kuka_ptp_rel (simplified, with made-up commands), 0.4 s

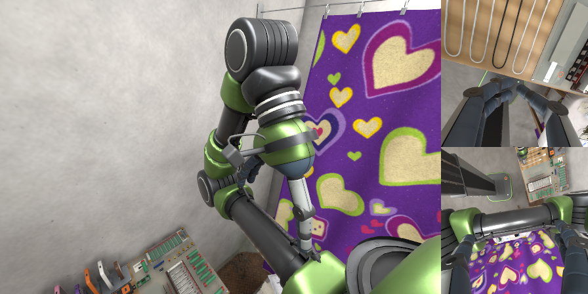R joints -3 76 129 -2 114 2, 272 -206 1622, 0 0 -100, 100 0 0, 126, tips 0 -75 146, 12 74 147, -12 74 147. L joints -2 -21 107 43 -68 108, 365 130 935, 4 -9 -100, 44 -89 10, 4, tips 0 12 146, 12 -10 146, -12 -10 146. Torso joints 832. Base. Head -26 31. Camera 116 -38 1861, 77 -37 -51, -43 -90 0

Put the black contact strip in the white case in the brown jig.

R: PTP_REL {A1 -0.20, A2 0.34, A3 0.37, A4 -0.10, A5 -0.59, A6 0.15}
L: PTP_REL {A1 0.08, A2 -0.37, A3 0.36, A4 0.07, A5 0.04, A6 -0.16}
L: GRIP(4.7)
SET_base({forward 82.8, left -19.0, turn_left -8.11})
